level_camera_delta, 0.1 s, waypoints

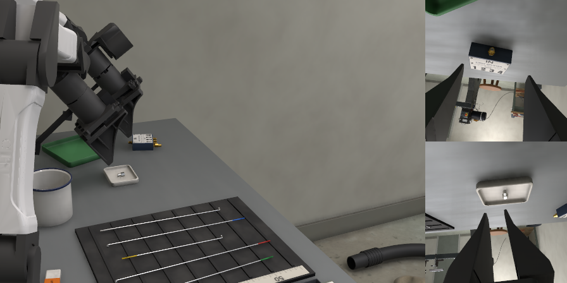R -198 485 1005, 56 80 23, -46 7 89, 21. L -183 496 1208, 62 78 7, -13 1 99, 75. Camera 536, 2 40 92, 100 -5 0

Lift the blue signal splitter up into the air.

R500499500 L518529497502499496500
